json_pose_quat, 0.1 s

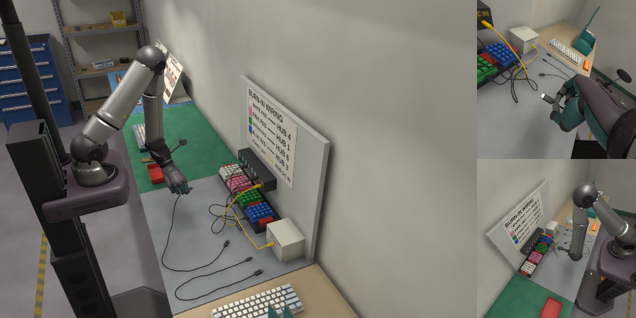R 360 35 967, 21 0 -98, 15 -99 3, 0, tips 18 38 107, 19 52 108, 6 46 62, -10 43 56, -22 42 51. Base. Camera 150 -1076 1838, 31 78 -54, 92 -38 -2
{"arm": {"position": [0.360, 0.035, 0.967], "rotation": [0.006, 0.992, 0.074, 0.105], "gripper": 0.000, "thumb": [0.018, 0.038, 0.107], "index": [0.019, 0.052, 0.108], "middle": [0.006, 0.046, 0.062], "ring": [-0.010, 0.043, 0.056], "little": [-0.022, 0.042, 0.051]}, "base": [0.000, 0.000, 0.000]}

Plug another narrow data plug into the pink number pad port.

{"arm": {"position": [0.386, 0.095, 0.946], "rotation": [0.017, 0.996, -0.030, 0.088], "thumb": [0.021, 0.057, 0.094], "index": [0.024, 0.033, 0.094], "middle": [0.006, 0.045, 0.063], "ring": [-0.010, 0.042, 0.055], "little": [-0.021, 0.041, 0.051]}}
